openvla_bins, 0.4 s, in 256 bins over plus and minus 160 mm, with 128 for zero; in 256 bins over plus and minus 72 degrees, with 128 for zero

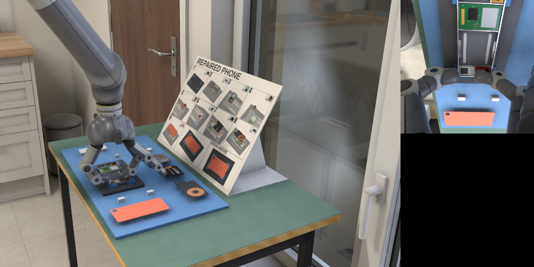R -216 116 1135, 0 93 37, 88 -17 43, 23, tips 0 -25 158, 30 115 165, 0 21 161, -30 119 162. Base. Camera 553, 0 -93 -36

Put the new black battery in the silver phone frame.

128 124 126 128 128 128 37 128 128 128 128 129 126 128 128 127 128 132 125 128 128 128
